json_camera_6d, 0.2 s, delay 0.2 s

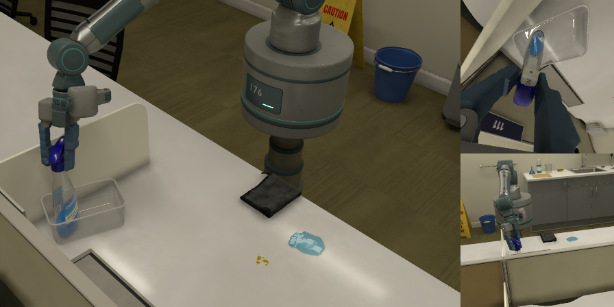R -380 24 1302, -10 95 29, 99 13 -10, 33. Camera 1022, 5 -80 -60
{"arm": {"position": [-0.380, 0.024, 1.302], "rotation": [0.136, -0.278, 0.951, 0.986, 0.132, -0.103], "gripper": 0.033}}

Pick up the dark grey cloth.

{"arm": {"position": [-0.379, 0.023, 1.301], "rotation": [0.136, -0.278, 0.951, 0.986, 0.132, -0.102], "gripper": 0.052}}
